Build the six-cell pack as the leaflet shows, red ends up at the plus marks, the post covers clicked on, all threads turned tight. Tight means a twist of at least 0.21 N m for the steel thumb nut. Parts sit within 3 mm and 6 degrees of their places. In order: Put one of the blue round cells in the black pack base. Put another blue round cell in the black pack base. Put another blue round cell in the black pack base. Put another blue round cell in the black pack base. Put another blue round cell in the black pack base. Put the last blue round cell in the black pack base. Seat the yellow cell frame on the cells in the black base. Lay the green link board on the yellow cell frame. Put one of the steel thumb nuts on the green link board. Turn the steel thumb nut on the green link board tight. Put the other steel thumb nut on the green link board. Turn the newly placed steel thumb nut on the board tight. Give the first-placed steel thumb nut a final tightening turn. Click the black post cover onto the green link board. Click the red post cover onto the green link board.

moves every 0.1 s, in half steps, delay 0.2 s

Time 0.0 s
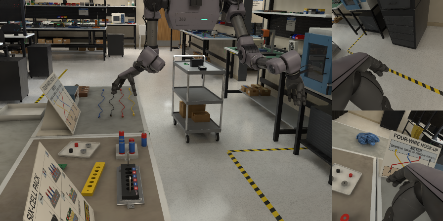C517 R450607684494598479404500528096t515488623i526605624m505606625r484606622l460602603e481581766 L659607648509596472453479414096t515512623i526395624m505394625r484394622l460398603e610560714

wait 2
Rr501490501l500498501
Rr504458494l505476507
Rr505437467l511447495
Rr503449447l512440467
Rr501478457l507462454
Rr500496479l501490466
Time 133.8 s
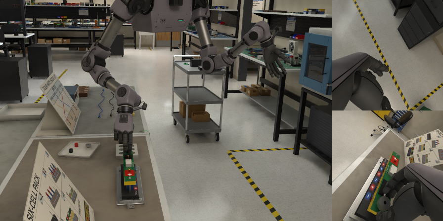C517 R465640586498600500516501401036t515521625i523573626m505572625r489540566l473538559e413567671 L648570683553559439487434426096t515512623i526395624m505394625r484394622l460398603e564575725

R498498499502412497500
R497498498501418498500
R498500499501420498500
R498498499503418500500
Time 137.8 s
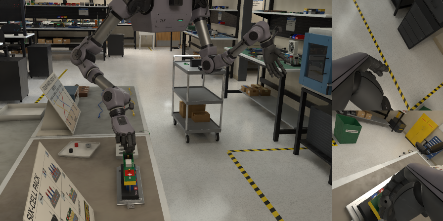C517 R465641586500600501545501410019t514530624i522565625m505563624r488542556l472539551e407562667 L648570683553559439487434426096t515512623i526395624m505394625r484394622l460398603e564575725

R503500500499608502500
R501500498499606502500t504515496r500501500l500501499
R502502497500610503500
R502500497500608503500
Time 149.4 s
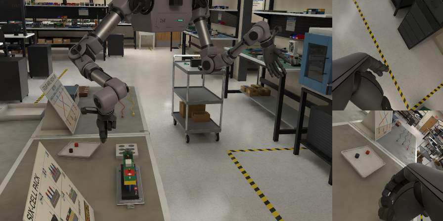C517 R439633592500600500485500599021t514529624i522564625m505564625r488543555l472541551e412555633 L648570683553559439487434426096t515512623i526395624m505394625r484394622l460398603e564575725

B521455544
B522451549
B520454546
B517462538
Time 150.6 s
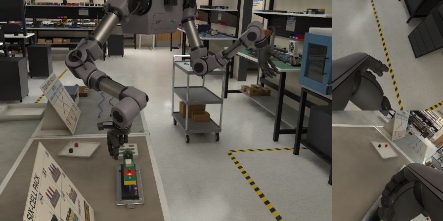C517 R456633551500600500464500593021t514529624i522564625m505564625r488543555l472541551e421555585 L642570684565559451503434425096t515512623i526395624m505394625r484394622l460398603e551575708

R509502474
R518504451
R523504430
R532506414t502510497
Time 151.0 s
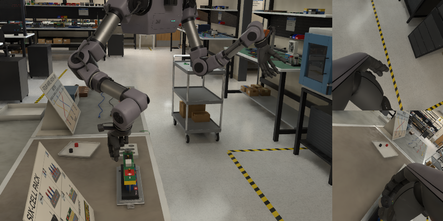C517 R457633547500600500464500593021t514529624i522564625m505564625r488543555l472541551e424556585 L642570684565559451503434425096t515512623i526395624m505394625r484394622l460398603e550575708

R541508416t502512497i500494498m500494498
R553510450t502513496m500493497
R559514483t501514496i500493498
R539520501t501515496i500492498m500492497
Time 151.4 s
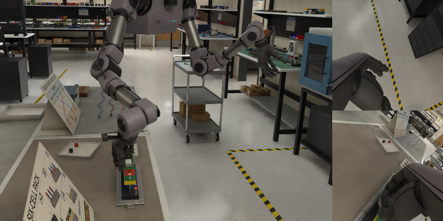C517 R465635530500600501465499594020t515529624i522564625m505564625r488543555l472541551e446560578 L642570684565558452503434425096t515512623i526395624m505394625r484394622l460398603e550575708

R518522503t501512497i500494498m500493498
R504514501t501509498i500495499m500494499
hold
R500500500t501510498
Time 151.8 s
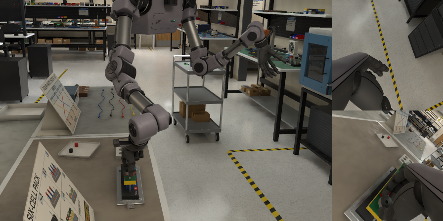C517 R472639530500600500464500593020t515529624i522564625m505564625r488543555l472541551e460561577 L642570684565559452503434425096t515512623i526395624m505394625r484394622l460398603e550575708

hold
hold
hold
hold
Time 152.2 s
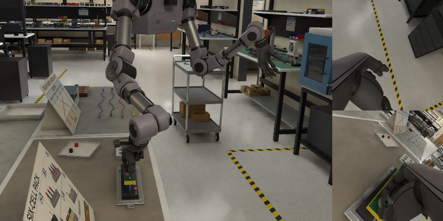C517 R472639530500600500464500593020t515529624i522564625m505564625r488543555l472541551e460561577 L642570684565559451503434425096t515512623i526395624m505394625r484394622l460398603e550575708

R500502500500500497500
R500504500
hold
R500504500
R500506500
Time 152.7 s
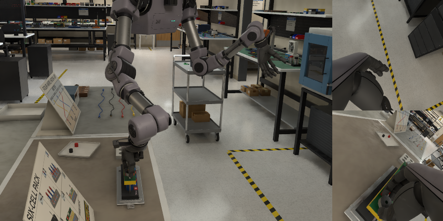C517 R472639530501600500464501593020t515529624i522564625m505564625r488543555l472541551e460561578 L642570684565559451503434425096t515512623i526395624m505394625r484394622l460398603e551575708

hold
R500502500t500511497m500494497
hold
hold
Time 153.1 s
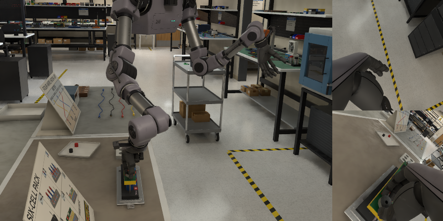C517 R472640530501600500464501593020t515529624i522564625m505564625r488543555l472541551e461561577 L642570684565559451503434425096t515512623i526395624m505394625r484394622l460398603e551575708

hold
R501500498500504500500
R501502498500508500500
R500500500500520500500
R500500500500538500500
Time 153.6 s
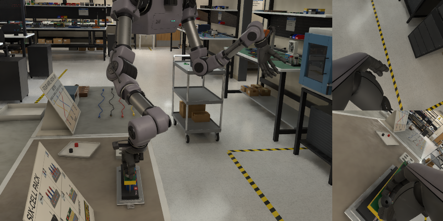C517 R472641530501600500466500594020t515529624i522564625m505564625r488543555l472541551e461561577 L642570684565559451503434425096t515512623i526395624m505394625r484394622l460398603e551575708

R500502500500568500500
R500502500501594498500
R500500500500604497500t502512497
R500500500498608499500t502513496i500494498m500492497
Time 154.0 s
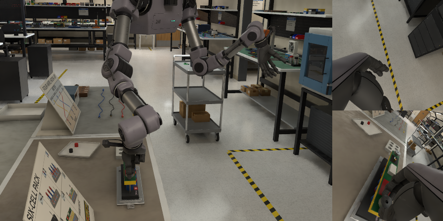C517 R472641530500600499504501600020t514529624i522564625m505564625r488543555l472541551e457559575 L642570684565559451503434425096t515512623i526395624m505394625r484394622l460398603e550575708

R500500500500610497500t502514496i500492498m500491497
R501500498500610497500
R501500498500610497500
R500500500500608497500
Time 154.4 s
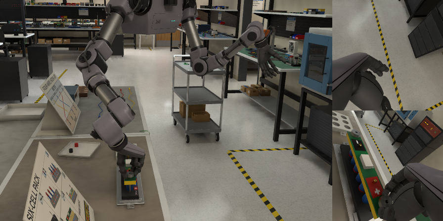C517 R472641530499600499575501566020t515530624i522565625m505564625r488543555l472541551e434554577 L642570684565559451503434425096t515512623i526395624m505394625r484394622l460398603e551575708

R500502500500590497500
R500502500498578499500
R498502499497568500500
R498502499498566499500
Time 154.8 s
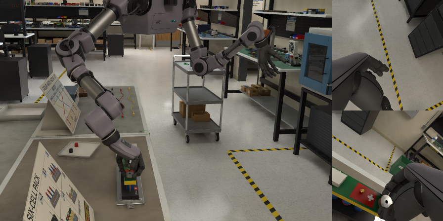C517 R472641531499600500600501498020t515529624i522564625m505564625r488543555l472541551e413545582 L642570684565559451503434425096t515512623i526395624m505394625r484394622l460398603e551575708

R498502499498562499500
R500502500497560500500
R500502500497560500500
R501502498496564499500
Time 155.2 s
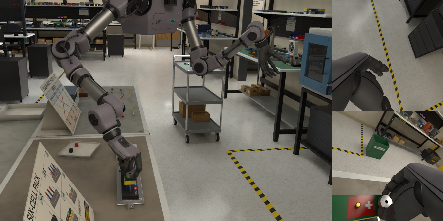C517 R472641531499600501587501451020t515529624i522564625m505564625r488543555l472541551e407546590 L642570684565559451503434425096t515512623i526395624m505394625r484394622l460398603e551575708

R501502498497570500500
R500502500497572500500
R498502499497586500500
R498502499499602502500t500516495i500494498
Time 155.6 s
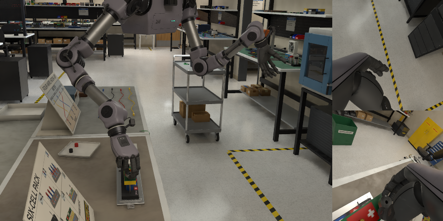C517 R472641530499600501554501416020t515529624i522564625m505563625r488543555l472541551e407555601 L642570684565559451503434425096t515512623i526395624m505394625r484394622l460398603e550575708

R500502497499610502500
R500502497498610503500
R498502499499608504500
R498502499500610503500t503516496m500493497
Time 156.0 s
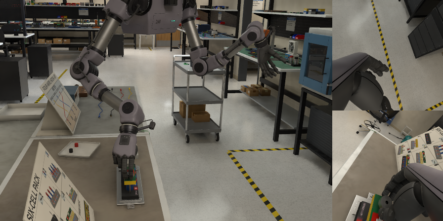C517 R473641530500600500481501402020t513528624i522563625m505563625r488543555l472541551e419566609 L642570684565558452503434425096t515512623i526395624m505394625r484394622l460398603e550575708

R497500500500610503500
R499500502500610503500
R500502500500608503500
R500500500503610502500
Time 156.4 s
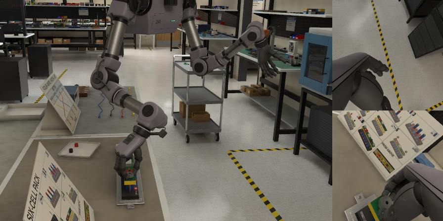C517 R472641530501600500416501447020t514528624i522563625m505563625r488543555l472541551e440575607 L642570684565558452503434425096t515512623i526395624m505394625r484394622l460398603e550575708

R500500500503610502500
R499500502500600503500
R499500502500558503500
hold
